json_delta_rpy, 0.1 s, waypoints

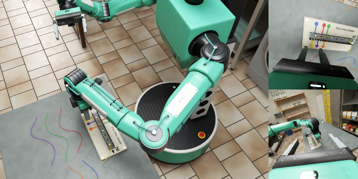R 570 -88 1092, 13 98 -18, 98 -15 -9, 110. L 604 166 856, -1 13 -99, -10 99 13, 41. Camera 636 832 1892, -22 -56 -80, -94 35 1

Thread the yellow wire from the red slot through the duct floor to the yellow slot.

{"right": {"position": {"x": -0.2, "y": 1.0, "z": -0.1}, "rotation": {"roll": 0.0, "pitch": -0.1, "yaw": -0.1}}, "left": {"position": {"x": -24.5, "y": 2.1, "z": 53.9}, "rotation": {"roll": -5.4, "pitch": -13.9, "yaw": -3.1}, "grip": 0.44}}
